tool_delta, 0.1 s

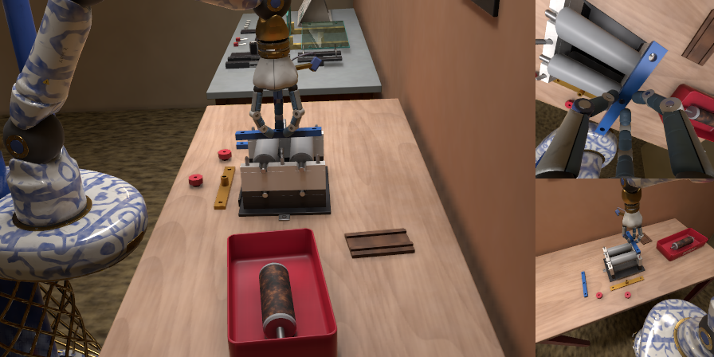R -5 446 1125, 0 100 0, -6 0 -100, 23, tips 0 -18 150, 17 11 147, -16 11 146. Base. Camera 627, -3 44 90, 100 6 0

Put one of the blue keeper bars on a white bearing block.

R503510507500500500485t500523489i495485495m506486494
